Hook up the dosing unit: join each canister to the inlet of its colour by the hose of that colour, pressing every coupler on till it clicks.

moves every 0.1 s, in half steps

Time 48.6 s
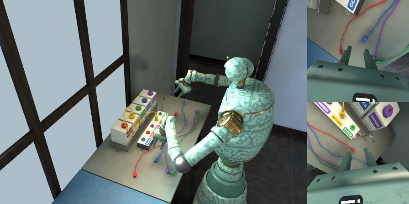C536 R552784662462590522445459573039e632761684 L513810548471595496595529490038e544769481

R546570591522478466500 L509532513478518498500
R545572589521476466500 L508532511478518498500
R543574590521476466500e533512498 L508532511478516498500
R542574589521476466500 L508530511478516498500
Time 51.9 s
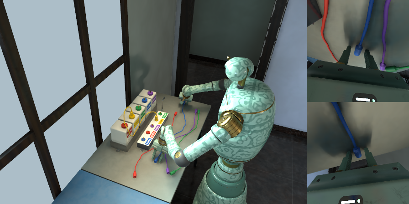C536 R574839713498589546404485525038e644769681 L512839548469589466588514454041e546777497

hold
R501500502
hold
hold
R500490500 L500490500
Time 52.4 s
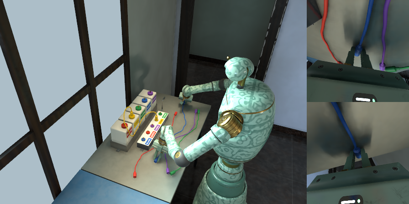C536 R574839713498589546405484525019e645769681 L512839548469589467588514454019e546777497

R498476496498500501500 L500480500
R494454485497504506500 L499468503507496501500
R490436469494510510500 L498460505515492503500
R485422451492516515500 L495460512525488505500
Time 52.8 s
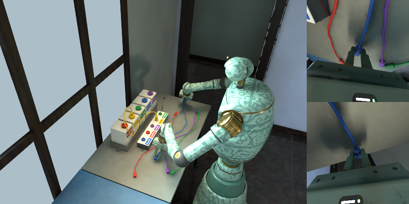C536 R573830710495590544406481529019e647766683 L511833549469590471589517458019e545776494

R479412434489522522500 L491462518535484506500
R474408425484526526500 L491464521542482507500
R472408422480528531500 L490464523544480506500
R470408421479530534500 L488464524544478506500
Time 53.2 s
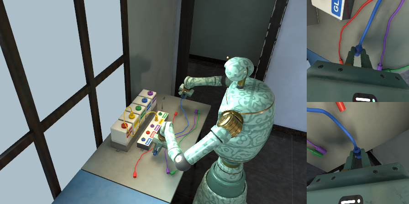C536 R568811695485592536418468548019e648763685 L509825553467594494592531477019e546774486

R467410420480532535500 L491464525544478506500
R464410419480532535500 L491464525544478506500
R462408420481532537500 L489464526543478504500
R458410420479530538500 L487462527541476505500
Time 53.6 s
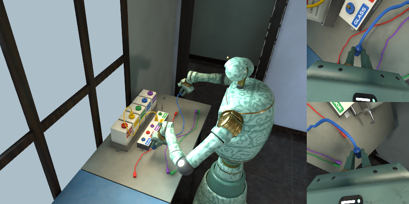C536 R560791678468590529443457570019e644760686 L507817559462591518592538505019e548773480

R454412422479528538500 L487464527541476505500
R448414423479528538500 L486464530543476504500
R442416424479528538500 L486466530543474504500
R432422427478526539500e423506475 L485466528541472505500
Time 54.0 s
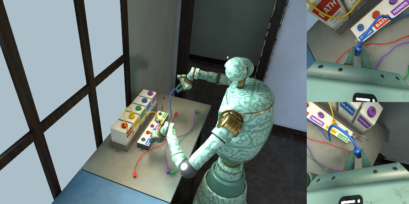C536 R549772661449582525472457586019e631759685 L504810565454580537587535534019e552776477

R424430434479526541500e421514462 L484466529540472506500
R412444445479526541500 L483468532540472506500
R401462455477526542500 L481472533540472506500
R393488473477524542500 L481476533540470506500
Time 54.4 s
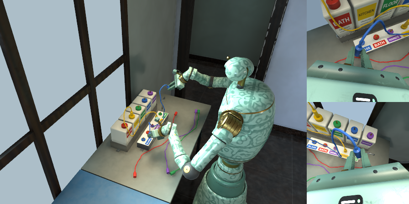C536 R530760649431569524501469595019e615762675 L500803572441566547576524561019e557781480

R390512493478522539500 L479478534540470506500
R396536512479522538500 L476484540537472505500
R402552525480520535500 L471494544534472505500
R410560534485516531500e496520480 L469514544525478505500
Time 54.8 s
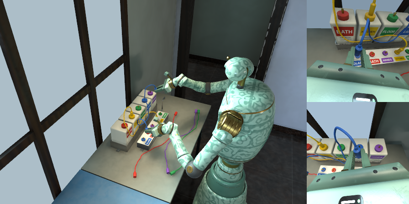C536 R507766649419553526523489597019e609770665 L494800581429550549560506580019e563790490

R419560538486514525500 L470532536518484504500
R434550533491508516500 L476548526511492503500
R448540525496504509500 L482554517
R464526517 L489546508
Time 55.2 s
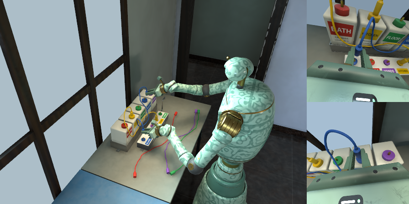C536 R492776656415544528531500595019e606771661 L489809587424544548553500585019e566793498

R479516511501502502500 L493532504
R490508507 L496516502
R497502504500500500500
hold
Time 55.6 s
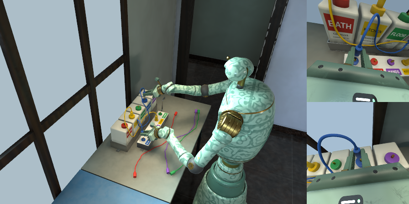C536 R488778657415544528532500595019e604770660 L487814588424544548553500585019e566794499

R503500501
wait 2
R503500501
hold
R503500501
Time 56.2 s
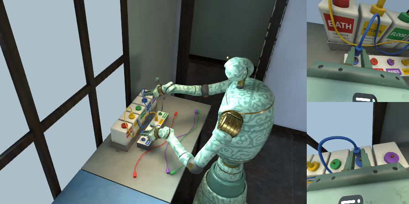C536 R489779657415544528531500595019e604770660 L487814587424544548554500584019e566794499

hold
L502498499
hold
R500502500 L502500499
R500506500 L504506498
R499510498499500498500 L505512497
